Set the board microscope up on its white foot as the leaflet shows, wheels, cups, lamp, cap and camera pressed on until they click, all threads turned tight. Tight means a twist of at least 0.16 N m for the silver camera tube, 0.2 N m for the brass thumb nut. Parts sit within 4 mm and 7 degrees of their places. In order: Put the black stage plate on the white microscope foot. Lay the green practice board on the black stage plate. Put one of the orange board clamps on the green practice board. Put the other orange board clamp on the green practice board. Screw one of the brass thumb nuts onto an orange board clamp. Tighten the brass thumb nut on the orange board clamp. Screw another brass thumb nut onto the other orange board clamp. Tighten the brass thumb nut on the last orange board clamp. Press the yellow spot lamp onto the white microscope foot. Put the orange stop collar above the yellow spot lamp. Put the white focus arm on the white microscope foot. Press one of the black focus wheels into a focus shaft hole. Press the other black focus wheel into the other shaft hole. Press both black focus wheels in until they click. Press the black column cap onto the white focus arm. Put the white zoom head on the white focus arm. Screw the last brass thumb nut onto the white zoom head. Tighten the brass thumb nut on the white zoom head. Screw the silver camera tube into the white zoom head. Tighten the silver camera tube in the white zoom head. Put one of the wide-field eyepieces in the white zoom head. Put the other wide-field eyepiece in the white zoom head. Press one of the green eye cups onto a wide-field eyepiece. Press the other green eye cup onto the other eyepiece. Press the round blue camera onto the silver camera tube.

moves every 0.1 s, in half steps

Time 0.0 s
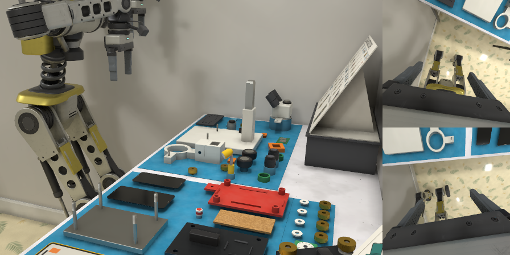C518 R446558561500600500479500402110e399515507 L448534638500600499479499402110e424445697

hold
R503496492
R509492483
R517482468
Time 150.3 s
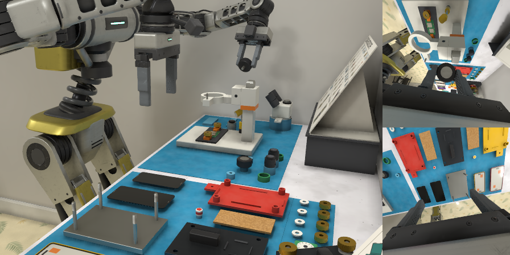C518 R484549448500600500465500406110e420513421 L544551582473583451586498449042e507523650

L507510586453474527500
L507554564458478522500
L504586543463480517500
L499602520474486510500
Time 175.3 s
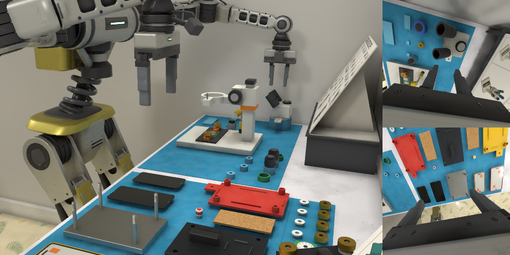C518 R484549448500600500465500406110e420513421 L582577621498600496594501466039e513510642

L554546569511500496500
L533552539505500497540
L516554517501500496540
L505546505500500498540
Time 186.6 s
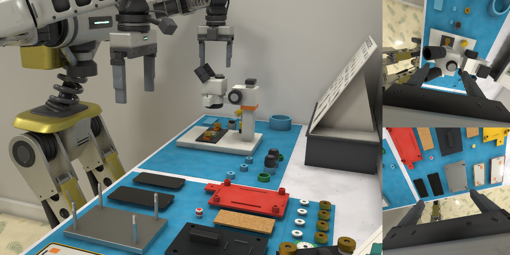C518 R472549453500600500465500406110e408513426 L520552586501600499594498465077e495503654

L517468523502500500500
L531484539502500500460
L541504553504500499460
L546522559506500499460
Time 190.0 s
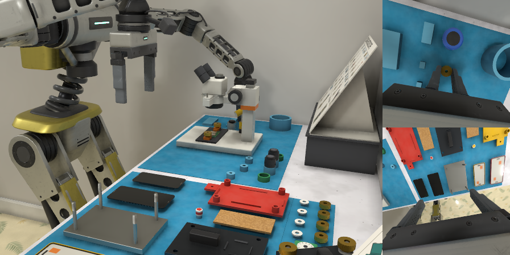C518 R472549453500600500465500406110e408514426 L552611629509597522594499465024e497521652

L492392489502502500500
L489376482502506500500e474462526
L482374473500508500500e479462519
L473376462500508500500
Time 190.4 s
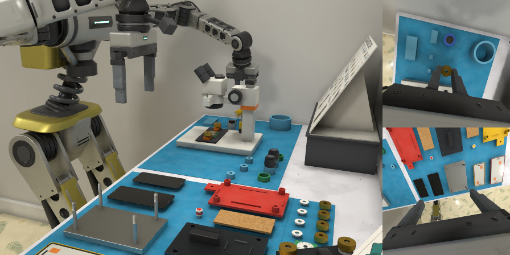C518 R472549453500600500465500406110e408513426 L549588625510597522592499462024e492514658

L467382451500508502500
L459390437500508502500
L452400426502510500500
L447410419502510500500
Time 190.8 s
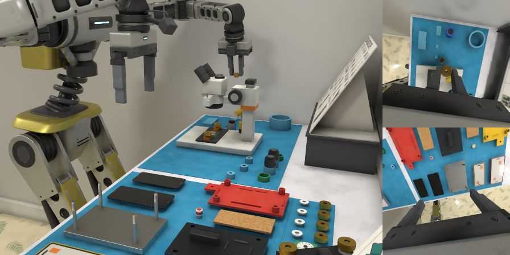C518 R472549453500600500465500406110e408513426 L540562610512597521589499455024e491508658

L444416413500510500500e523458469
L441418410500510500500
L439422408500508502500
L437430406500508502500
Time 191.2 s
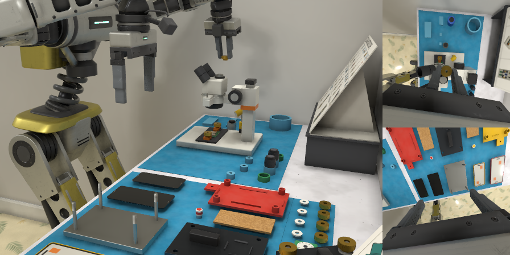C518 R472549453500600500465500406110e408513426 L527545592513597520586499449024e497499650

L439444406500510500500
L444474415500508500500e526458437
L452510426498506502500
L464556442498506502500
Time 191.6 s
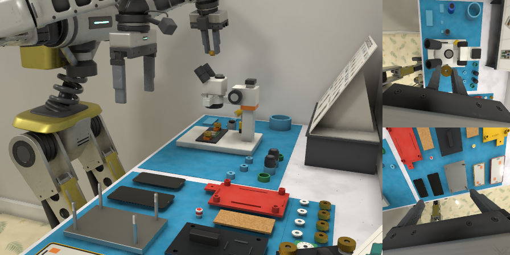C518 R472549453500600500465500406110e408513426 L516542574515597520583499444024e503491637

L474592458
L484612473500502500500
L492608485500502500500
L497584493
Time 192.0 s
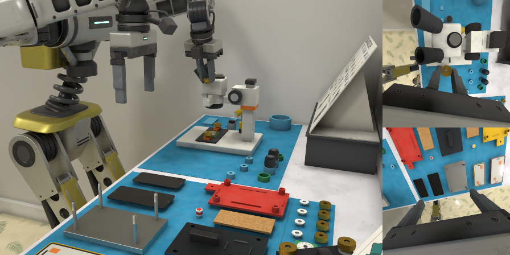C518 R472549453500600500465500406110e408513426 L513562570515597520582499443024e508499630

L498556498e507518493
L498528500
hold
hold
hold
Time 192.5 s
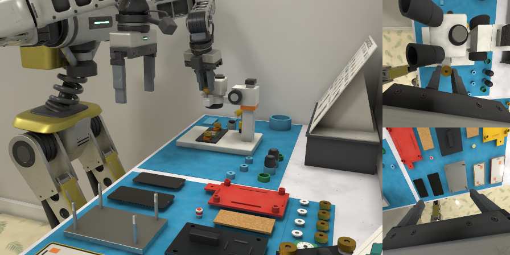C518 R472549453500600500465500406110e408513426 L513570569515597519582499443024e509501629

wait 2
L502500500
L504504501
L502506500
L500508500
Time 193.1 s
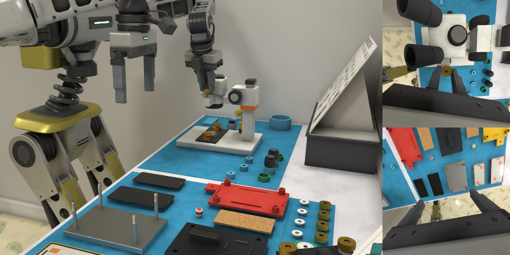C518 R472549453500600500465500406110e408513426 L513570569515597519582499443024e509501629

L500510500
L500500500
hold
hold
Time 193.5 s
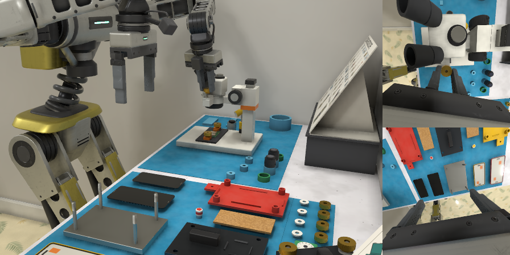C518 R472549453500600500465500406110e408513426 L513570569515597519582499443024e510502629

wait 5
L500498500
hold
hold
L498500500
L498502500
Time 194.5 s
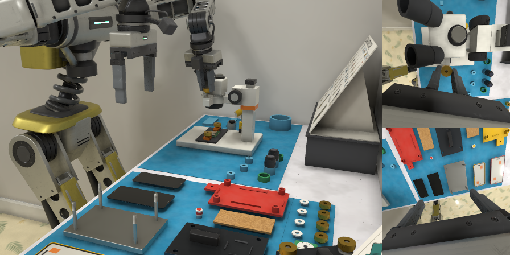C518 R472549453500600500465500406110e408513426 L513570569515597519582499443024e509501629

L500506500
L500508500
L500508502
L500508502
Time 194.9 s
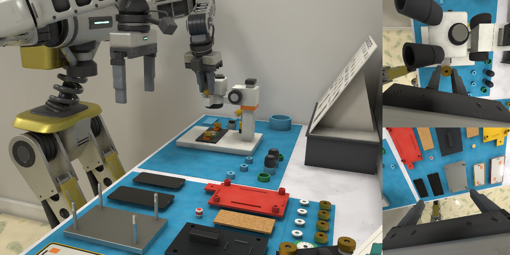C518 R472549453500600500465500406110e408513426 L513571569515597519582499442024e510502629

L500508502
L500510500
hold
hold
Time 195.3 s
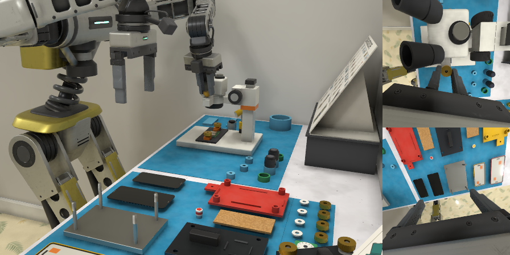C518 R472549453500600500465500406110e408513426 L513573569515597519582499442024e510503628

L502502502507546509500
L502502502513592518500
L502502502519610523500e500496500
L500502502521612523500
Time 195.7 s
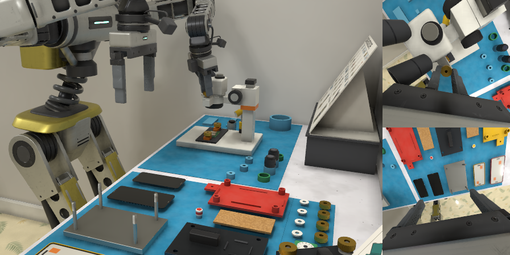C518 R472549453500600500465500406110e408513426 L513573569516597518533512406025e510503629

L500502502521614523500
L500504502521614523500e501496496
L500504502521612523500
L500504502523612522500
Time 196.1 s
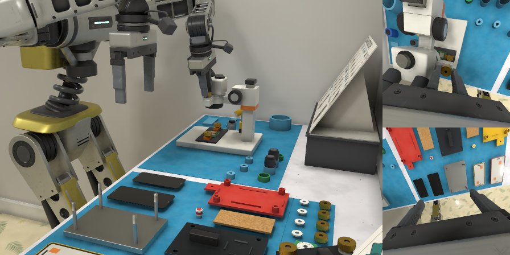C518 R472549453500600500465500406110e408513426 L513573569515597518452523415025e509502629

L502504502521614521500e501496492
L502504502521614523500
L502504502521614523500
L502504502519614521500
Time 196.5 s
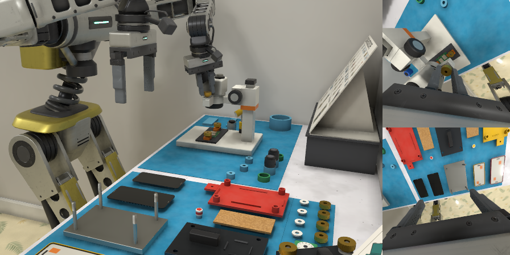C518 R472549453500600500465500406110e408513426 L513573569515597519403518482025e510502629

L500504502519614521500e500496498
L500504502519612523500
L500506502519612523500
L500504502519614523500e500498500
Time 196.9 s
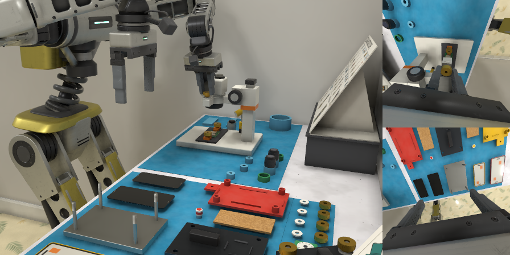C518 R472549453500600500465500406110e408513426 L513573569516597519420501560025e510502628

L500504502519614523500
L500502502520614525500
L500502502520612525500e501498496
L500502502521612523500
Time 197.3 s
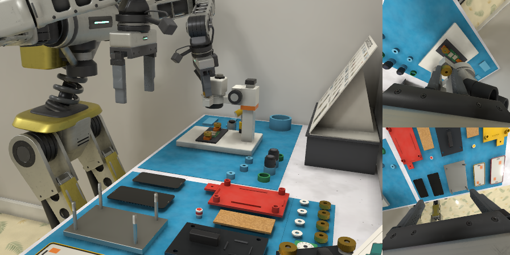C518 R472549453500600500465500406110e408513426 L513573569516597518481485597025e509501629

L500502502521612521500
L500504502521612523500e501496492
L500504502521612523500
L500504502521614521500
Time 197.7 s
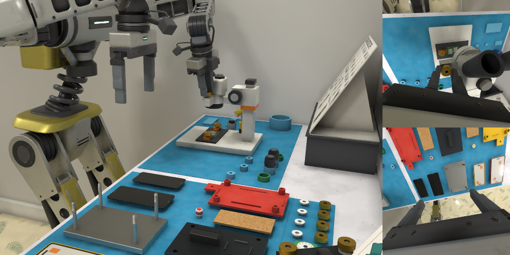C518 R472549453500600500465500406110e408513426 L513573569515597518568477570025e509501629

L500504502521614521500
L500504502519606519500e501496494
L500504502512566512500
L500504502505526505500
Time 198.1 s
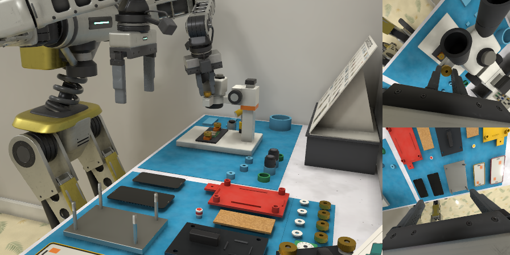C518 R472549453500600500465500406110e408513426 L513573569516597519597481516025e509500628

L502504502502504502500
hold
hold
L500500500500500500500
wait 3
